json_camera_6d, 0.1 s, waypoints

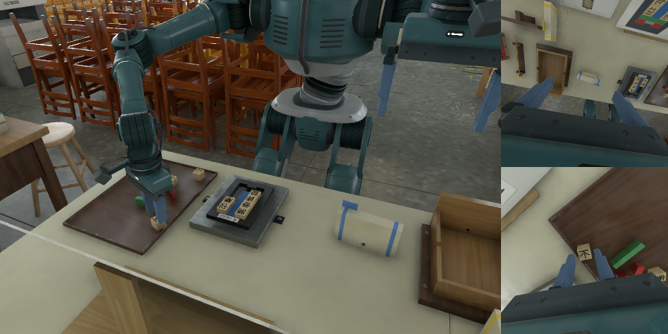R -212 102 756, 1 83 55, -71 -38 59, 35. L 244 -73 458, 2 84 54, -91 -21 36, 110. Base. Camera 538, -2 -84 -54
{"right": {"position": [-0.212, 0.102, 0.756], "rotation": [-0.700, 0.402, -0.590, -0.714, -0.377, 0.590], "gripper": 0.035}, "left": {"position": [0.244, -0.073, 0.458], "rotation": [-0.416, 0.500, -0.759, -0.909, -0.213, 0.358], "gripper": 0.110}, "base": [0.000, 0.000, 0.000]}

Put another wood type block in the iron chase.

{"right": {"position": [-0.211, 0.112, 0.763], "rotation": [-0.698, 0.401, -0.594, -0.716, -0.375, 0.588], "gripper": 0.035}, "left": {"position": [0.244, -0.073, 0.458], "rotation": [-0.416, 0.500, -0.759, -0.909, -0.213, 0.358], "gripper": 0.110}, "base": [0.000, 0.000, 0.000]}
